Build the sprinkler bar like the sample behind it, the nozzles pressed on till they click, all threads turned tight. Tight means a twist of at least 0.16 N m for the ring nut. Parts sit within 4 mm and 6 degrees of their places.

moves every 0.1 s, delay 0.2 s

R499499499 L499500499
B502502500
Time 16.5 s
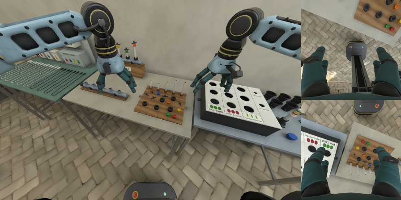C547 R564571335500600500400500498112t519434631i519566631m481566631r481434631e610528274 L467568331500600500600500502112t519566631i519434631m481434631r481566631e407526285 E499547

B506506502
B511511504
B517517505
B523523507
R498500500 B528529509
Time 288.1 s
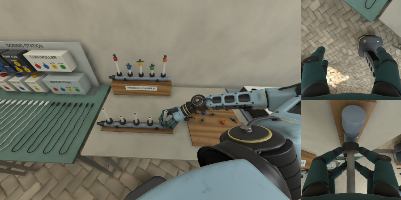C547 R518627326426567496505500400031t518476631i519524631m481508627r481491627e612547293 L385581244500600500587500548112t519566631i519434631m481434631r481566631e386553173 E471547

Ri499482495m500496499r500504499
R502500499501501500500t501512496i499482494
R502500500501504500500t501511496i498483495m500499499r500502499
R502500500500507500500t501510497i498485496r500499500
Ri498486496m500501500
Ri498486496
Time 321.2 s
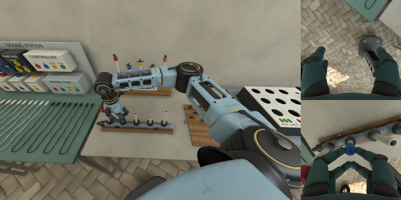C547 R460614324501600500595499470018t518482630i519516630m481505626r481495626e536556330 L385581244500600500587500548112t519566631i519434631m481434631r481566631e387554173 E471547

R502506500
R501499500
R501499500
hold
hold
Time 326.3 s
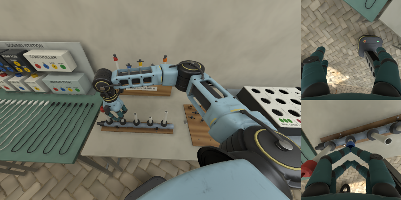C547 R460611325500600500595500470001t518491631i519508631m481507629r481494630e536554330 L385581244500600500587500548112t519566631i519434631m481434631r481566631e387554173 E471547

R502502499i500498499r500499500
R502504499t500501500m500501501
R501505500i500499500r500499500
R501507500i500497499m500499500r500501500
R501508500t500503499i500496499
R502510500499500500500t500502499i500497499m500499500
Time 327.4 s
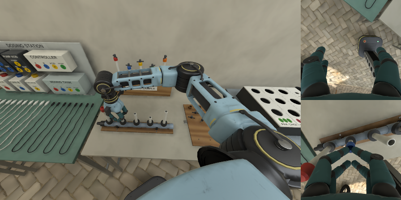C547 R460613325500600501595500470004t518489631i519510631m481509630r481493630e536556330 L385581244500600500587500548112t519566631i519434631m481434631r481566631e386554173 E471547

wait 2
R501503500
R501499499r500504498
R501498499t500503499i500495498m500499499r500500499
R502498499t500497500i500503500m500506501r500493501
Rt500493500i500508500m500510501r500489501
Rt500492501i500510501m500510502r500490502
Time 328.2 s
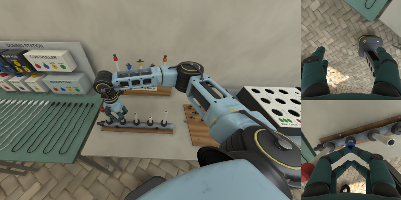C547 R460613325500600501595500470003t518490630i519509631m481507630r481494630e536555330 L385581244500600500587500548112t519566631i519434631m481434631r481566631e387553173 E471547

Ri500507501m500506501r500493501
Ri500503500m500503500
R501500500i500501500
hold
hold
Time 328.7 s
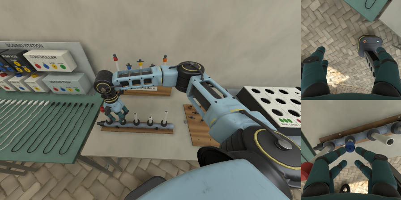C547 R460612324500600500595500470020t518482631i519518631m481517631r481483631e537555330 L385581244500600500587500548112t519566631i519434631m481434631r481566631e387554173 E471547

hold
R501492499t500495500i500506500m500506500r500494500
R503483500t500492500i500509500m500509500r500492500
R511465501500502500500
R524451504500503500500i500504500r500496500
R544451509500506500500
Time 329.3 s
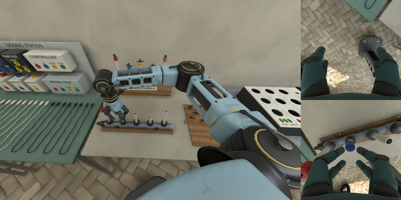C547 R460610324500600500595500470029t518477631i519522631m481522631r481478631e537555330 L385581244500600500587500548112t519566631i519434631m481434631r481566631e387554173 E471547

R562461514500508500500
R576477519500510500500
R582490523500511500500
R584501525499512499500
R584508526499512499500
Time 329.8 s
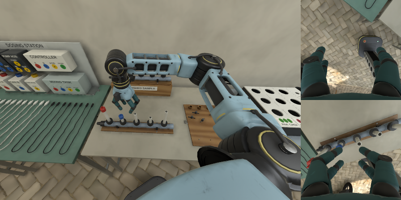C547 R474595328499600500593501464036t518474631i519526631m481527631r481474631e553549331 L386581244500600500587500548112t519566631i519434631m481434631r481566631e387554173 E471547

R584512525499513499500
R585515524500513499500
R586516521500514499500
R586517518500514499500
R587517513500515498500
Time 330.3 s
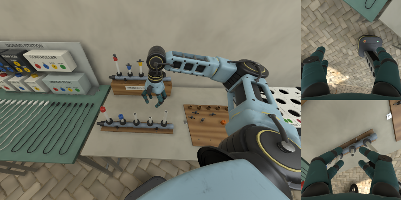C547 R509597339498600500585501447036t518474631i519526631m481527631r481474631e584552322 L385581244500600500587500548112t519566631i519434631m481434631r481566631e387554173 E471547

R587517509500515498500
R587517503500516499500
R587516497500516499500e541499437
R587516491500516499500e536499433
R586516485500516499500e528501433
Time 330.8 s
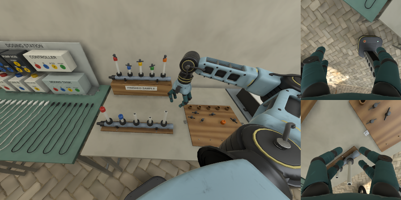C547 R542604344499600500573501432036t518474631i519526631m481527631r481474631e606553302 L385581244500600500587500548112t519566631i519434631m481434631r481566631e386554173 E471547

R585517480500515499500
R584517476500515499500
R583517472500514499500
R582516469500514499500e504497437
R581515467500513499500e500500440
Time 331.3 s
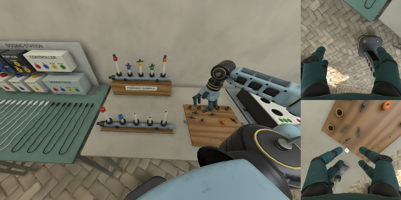C547 R572610340499600500559501419036t518474631i519526631m481527631r481474631e617553275 L385581244500600500587500548112t519566631i519434631m481434631r481566631e386553173 E471547

R580515467500513499500e497502446
R580516467500512499500
R579518469500511499500
R573523473500510499500
R564527479500508499500e498505488
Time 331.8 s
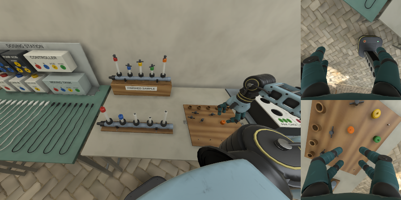C547 R607617328499600500541501409036t518474631i519526631m481527631r481474631e618553252 L385581244500600500588500548112t519566631i519434631m481434631r481566631e386554173 E471547

R546528486500506499500e500507496
R529526492e500508501
R514518496500502498500e501505502 Le499502501
hold
hold
